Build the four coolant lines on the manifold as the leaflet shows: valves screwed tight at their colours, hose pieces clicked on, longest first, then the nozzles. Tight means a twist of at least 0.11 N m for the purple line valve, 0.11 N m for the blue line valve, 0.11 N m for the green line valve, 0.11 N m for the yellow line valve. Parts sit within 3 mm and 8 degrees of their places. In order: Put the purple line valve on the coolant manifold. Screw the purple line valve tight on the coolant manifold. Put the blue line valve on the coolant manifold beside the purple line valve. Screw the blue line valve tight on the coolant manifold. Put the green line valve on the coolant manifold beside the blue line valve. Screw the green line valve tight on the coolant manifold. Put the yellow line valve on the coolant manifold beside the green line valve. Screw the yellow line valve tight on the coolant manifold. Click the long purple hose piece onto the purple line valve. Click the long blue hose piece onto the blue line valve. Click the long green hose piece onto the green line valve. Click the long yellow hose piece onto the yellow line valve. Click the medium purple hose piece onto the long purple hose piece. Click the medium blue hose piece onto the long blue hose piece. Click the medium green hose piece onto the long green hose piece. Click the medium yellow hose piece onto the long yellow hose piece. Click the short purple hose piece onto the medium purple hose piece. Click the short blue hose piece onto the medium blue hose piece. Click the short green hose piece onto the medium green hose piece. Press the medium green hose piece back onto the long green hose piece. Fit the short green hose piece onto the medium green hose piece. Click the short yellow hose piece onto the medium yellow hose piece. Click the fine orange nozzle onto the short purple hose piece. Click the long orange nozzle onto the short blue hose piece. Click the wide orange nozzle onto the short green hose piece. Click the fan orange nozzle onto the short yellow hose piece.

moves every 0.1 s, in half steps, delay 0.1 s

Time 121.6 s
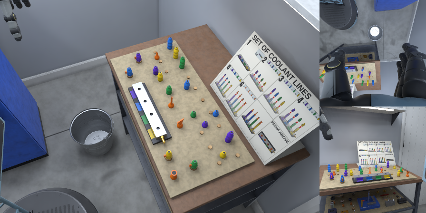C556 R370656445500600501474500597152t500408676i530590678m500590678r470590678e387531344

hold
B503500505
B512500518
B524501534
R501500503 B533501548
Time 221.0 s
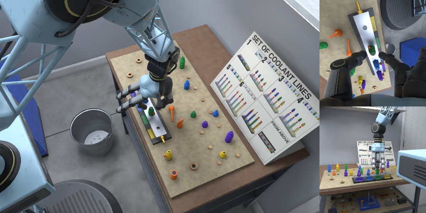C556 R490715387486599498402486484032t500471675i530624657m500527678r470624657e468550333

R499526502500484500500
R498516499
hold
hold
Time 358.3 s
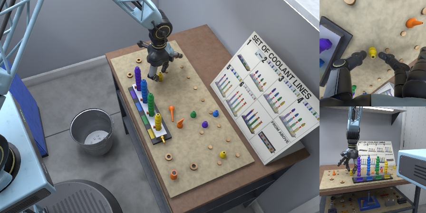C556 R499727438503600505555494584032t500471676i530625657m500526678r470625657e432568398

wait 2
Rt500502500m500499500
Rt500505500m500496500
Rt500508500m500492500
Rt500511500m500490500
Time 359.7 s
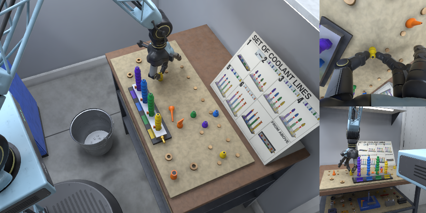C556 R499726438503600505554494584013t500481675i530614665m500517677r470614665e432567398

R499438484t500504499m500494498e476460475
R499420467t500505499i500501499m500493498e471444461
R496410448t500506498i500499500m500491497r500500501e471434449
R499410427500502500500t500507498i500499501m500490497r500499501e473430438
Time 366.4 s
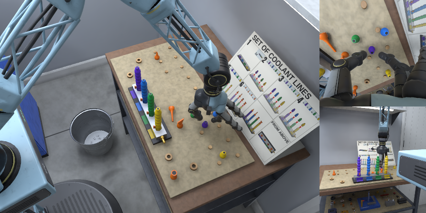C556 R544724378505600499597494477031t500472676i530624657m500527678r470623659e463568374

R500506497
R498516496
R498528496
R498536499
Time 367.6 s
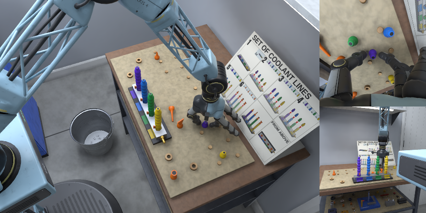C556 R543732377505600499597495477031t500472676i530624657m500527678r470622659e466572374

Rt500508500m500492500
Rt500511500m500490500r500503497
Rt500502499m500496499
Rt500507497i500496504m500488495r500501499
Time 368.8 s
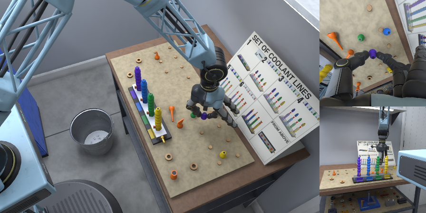C556 R539716379506600499597494478017t500478676i530617663m500519678r470615665e459563373

R430414541499498502500e411440509
R422424549499496502500
R416430550
R412438552499498502500
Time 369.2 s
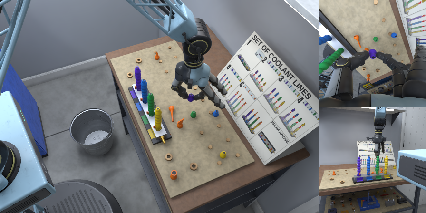C556 R524698389506600500598494479017t500478676i530617663m500519678r470615665e440549373

R408444554499496502500
R406450557
R406454557499496502500
R406460557
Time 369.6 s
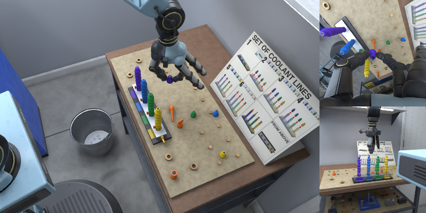C556 R505686401506600500598494481017t500478676i530617663m500519678r470615665e422539371

R408468554499496502500
R416474550e441484496
R426482543499498502500
R440490535
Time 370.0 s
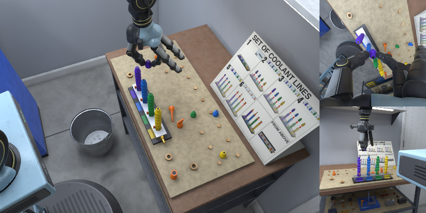C556 R485679412507600500598493483017t500478676i530617663m500519678r470615665e407533369

R454496528499498502500
R469502519
R482506511
R494506505
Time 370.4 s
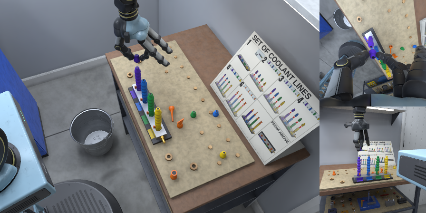C556 R476678418506600499599494484017t500478676i530617663m500519678r470615665e401532369

R499502502
hold
R500498500502500501500
hold
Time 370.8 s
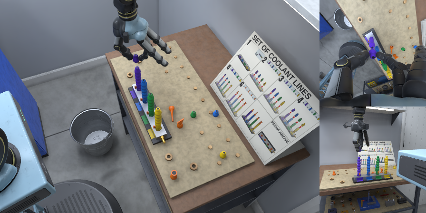C556 R476679418506600499599494484017t500478676i530617663m500519678r470615665e400533369

R501500498
hold
hold
R501508498
R501516498
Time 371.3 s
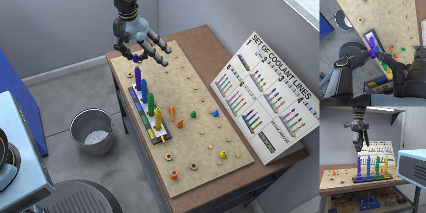C556 R476679418506600500599494484017t500478676i530617663m500519678r470615665e401532369

R502528501
R502536501
R500538500
R501532498
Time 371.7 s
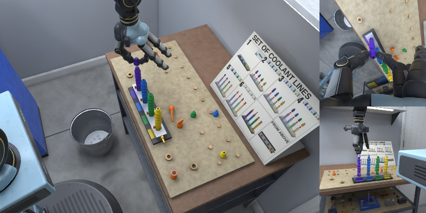C556 R476685418505600499599494484017t500478676i530617663m500519678r470615665e403535372

R501522498
R500518500
R500516500
R500516500t500505498
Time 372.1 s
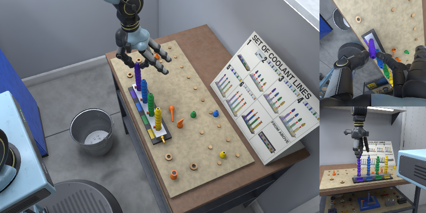C556 R476690418505600499599495484017t500479676i530617663m500519678r470615665e405537375

R500518500m500495499
R500522500
R500522500m500494499
hold
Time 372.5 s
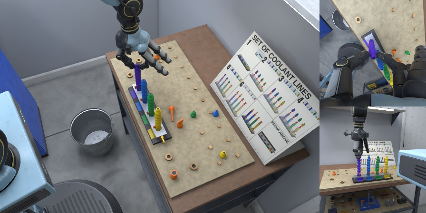C556 R476692418506600500599494484017t500479675i530617663m500519677r470615665e406538376

R500510497t500506499i500499500m500491499r500505496
R500502497i500499501m500490498
R498496499t500508498i500498501m500489497r500504497
R500490500
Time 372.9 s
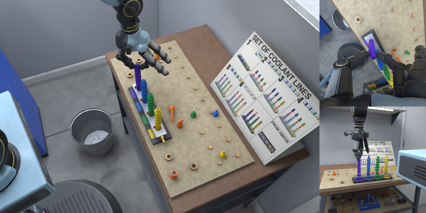C556 R476691418506600500599494484017t500478675i530617664m500519677r470616665e405537376

Rt500507498i500498501m500492498
Rt500504499m500495499
R500498500t500504499i500501499m500495499r500501499
Rt500505498i500501500m500493498
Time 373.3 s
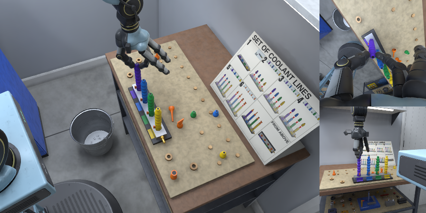C556 R476690418506600500599494484013t500480675i530614665m500517677r470618663e405537375

Rt500506498m500491497
R501498498t500507498i500499501m500490497r500501499
R501496498t500508497i500499500m500489496
Rt500509497m500488495
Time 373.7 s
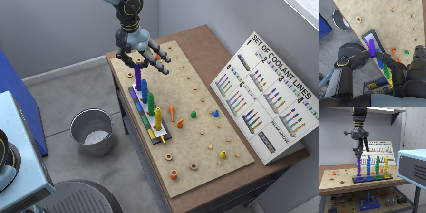C556 R476690418505600500599495484012t500480675i530616665m500516677r470616664e405537375

Rt500510497i500498501m500486495r500502498
Rt500511496i500497502m500485494r500502498
hold
R500498500t500509497m500487495r500503498
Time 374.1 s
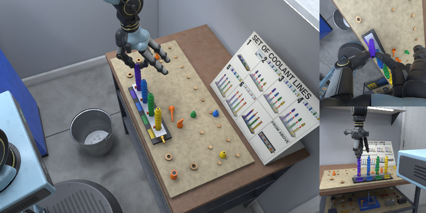C556 R476690418505600500599495484011t500481676i530612666m500516677r470613667e405537375

Rt500503499i500501500m500496499r500502498
Rt500499500i500502499m500501500r500502499
hold
R500496500t500499500m500501500
R500486500t500499500
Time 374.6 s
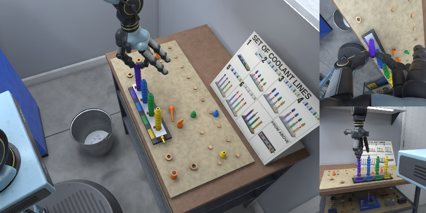C556 R476690418505600500599494484015t500479676i530614666m500518678r470614666e405537375

R502476497500502500500t500497500m500503500
R516466492500510500500t500493500i500503497m500507500r500504497
R537462487500522500500t500493500i500507495m500508500r500507495
R568476478499542502500i500508493r500508494e510514517
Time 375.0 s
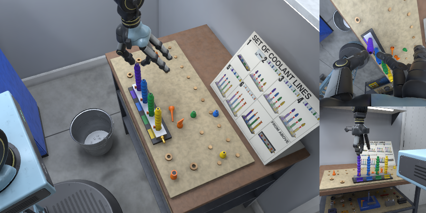C556 R479684417506600500598494479023t500475676i530615664m500522678r470616664e404535372

R594496470499558502500i500507495r500506495
R609514466499566502500i500503497r500504496
R613522464500568500500i500505496r500503497
R612528463500568500500
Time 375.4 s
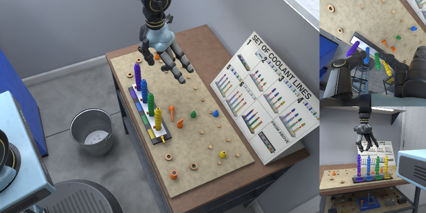C556 R499684410504600497579495439031t500472676i530621661m500526678r470623659e410541379

R610534465498568499500
R609540466500566497500
R608544465501564498500
R605550465501562498500
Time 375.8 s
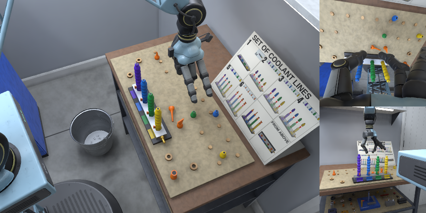C556 R523692402502600494538494408031t500471676i530625657m500526678r470624657e425555389

R602556466500560500500
R595564468500558500500e578588525
R589568471501554498500e576588519
R573570475501544498500e566580509
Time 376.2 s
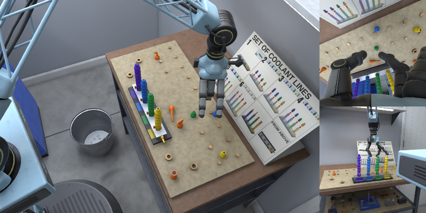C556 R545704395498600494493494400031t500471676i530625657m500526678r470625657e443573396

R557568480501534498500
R539562487500524497500
R524554495500514497500
R511542498502506497500
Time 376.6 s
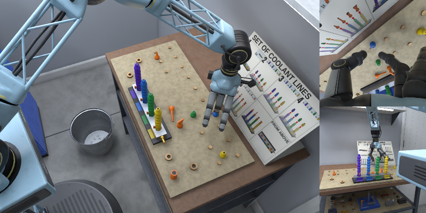C556 R556719391497600494470493405031t500471676i530625657m500526678r470625657e456590397

R504528498
R500512497
R498504499500500500500
hold
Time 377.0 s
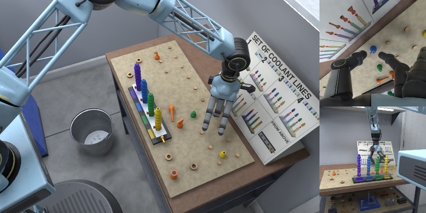C556 R557724391498600495468495405031t500471676i530625657m500526678r470625657e459594397

hold
R500506497
R498514496
R498528496
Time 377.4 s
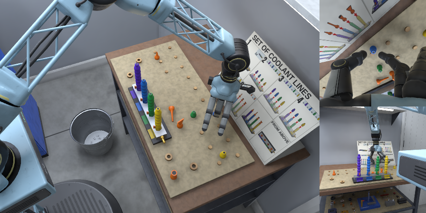C556 R557725390498600495468494405031t500471676i530625657m500526678r470625657e459594397

R498536496
R500532497
R500520500
R500508500
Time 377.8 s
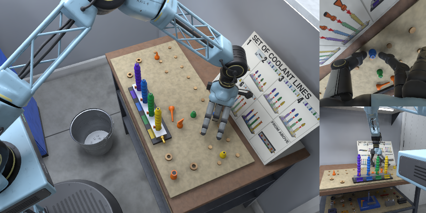C556 R557732389498600495468494405031t500471676i530625657m500526678r470625657e461598397

hold
hold
Rt500504500m500497500
Rt500508500m500493500
Rt500511500m500490500
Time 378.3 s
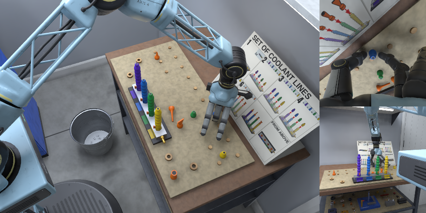C556 R557732390498600495468494405029t500473676i530625657m500525678r470625657e461598397

Rt500505500m500496500
Rt500505498i500498502m500493497r500498502
Ri500497503r500496504
R500494500t500506498m500490497r500495504
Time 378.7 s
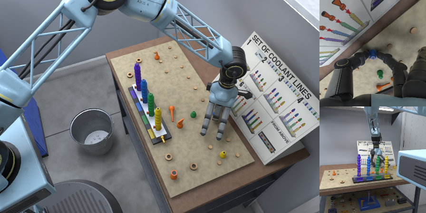C556 R556732389498600495468494405018t500478676i530624657m500520678r470624658e461598397

R499482502i500497502m500491498
R494460501500498500500
R490438500500494500500t500506498i500499501r500498501e474460501
R476418502500486500500i500497502e460442500
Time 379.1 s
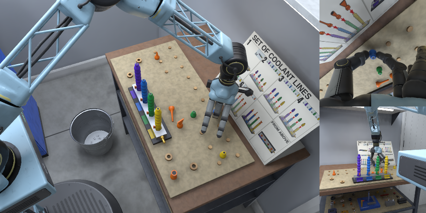C556 R556726390498600495469495405017t500479676i530620661m500519678r470619661e460595397

R455404507500474500500
R434400511500462500500
R419404512498454499500
R405414514497446500500
